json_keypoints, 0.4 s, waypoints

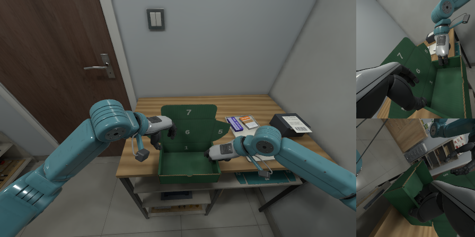R 456 -163 57, 32 -3 -95, 9 100 0, 3, tips 15 37 124, 21 54 126, 4 56 125. L 462 29 178, 10 -10 -99, -72 68 -14, 42, tips 15 -18 124, 21 -75 125, 4 -75 125. Base. Head -2 42. Camera 167 -3 549, 74 -3 -67, -4 -100 0
{"right": {"points": [417.7, -159.7, 170.2, 455.1, -174.6, 56.6, 457.3, -151.2, 56.6], "thumb": [14.9, 36.6, 124.0], "index": [21.0, 54.0, 125.7], "middle": [4.4, 56.1, 124.5]}, "left": {"points": [449.8, 40.1, 296.5, 439.5, 49.7, 173.4, 483.9, 7.6, 181.9], "thumb": [15.4, -18.2, 124.2], "index": [21.1, -74.6, 125.1], "middle": [4.0, -75.3, 125.4]}, "base": [0.0, 0.0, 0.000], "head": [-0.039, 0.737]}

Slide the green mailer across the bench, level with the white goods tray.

{"right": {"points": [466.9, -143.7, 170.3, 504.3, -158.1, 56.8, 506.2, -138.2, 56.6], "thumb": [20.3, 73.9, 104.1], "index": [19.0, 28.0, 112.3], "middle": [4.9, 45.1, 118.8]}, "left": {"points": [498.0, 61.7, 344.4, 503.8, 59.5, 220.6, 549.9, 22.4, 238.9], "thumb": [15.3, -16.8, 124.4], "index": [21.0, -74.2, 125.2], "middle": [4.0, -75.3, 125.6]}, "base": [0.1, 0.0, 0.000]}
